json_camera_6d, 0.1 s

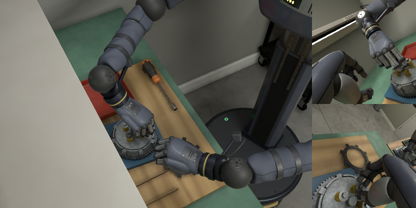R -44 74 1167, 0 57 82, 88 39 -27, 12, tips 15 33 125, 24 60 125, 6 59 126, -10 40 66, -21 39 59. L 14 133 1046, -56 23 80, 72 62 32, 13, tips 15 -27 124, 15 -66 125, 7 -43 74, -10 -40 66, -21 -39 60. Base. Camera 1117, 0 -57 -82
{"right": {"position": [-0.044, 0.074, 1.167], "rotation": [0.474, -0.723, 0.502, 0.881, 0.389, -0.271], "gripper": 0.012, "thumb": [0.015, 0.033, 0.125], "index": [0.024, 0.060, 0.125], "middle": [0.006, 0.059, 0.126], "ring": [-0.010, 0.040, 0.066], "little": [-0.021, 0.039, 0.059]}, "left": {"position": [0.014, 0.133, 1.046], "rotation": [0.422, -0.746, 0.515, 0.715, 0.623, 0.317], "gripper": 0.013, "thumb": [0.015, -0.027, 0.124], "index": [0.015, -0.066, 0.125], "middle": [0.007, -0.043, 0.074], "ring": [-0.010, -0.040, 0.066], "little": [-0.021, -0.039, 0.060]}, "base": [0.000, 0.000, 0.000]}

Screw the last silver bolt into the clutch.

{"right": {"position": [-0.044, 0.075, 1.168], "rotation": [0.477, -0.724, 0.499, 0.879, 0.392, -0.272], "gripper": 0.000, "thumb": [0.016, 0.038, 0.123], "index": [0.024, 0.059, 0.125], "middle": [0.006, 0.057, 0.124], "ring": [-0.010, 0.041, 0.066], "little": [-0.022, 0.039, 0.060]}, "left": {"position": [0.014, 0.133, 1.046], "rotation": [0.422, -0.747, 0.514, 0.715, 0.622, 0.317], "gripper": 0.013, "thumb": [0.015, -0.027, 0.124], "index": [0.015, -0.066, 0.125], "middle": [0.006, -0.043, 0.074], "ring": [-0.010, -0.040, 0.066], "little": [-0.021, -0.039, 0.060]}, "base": [0.000, 0.000, 0.000]}
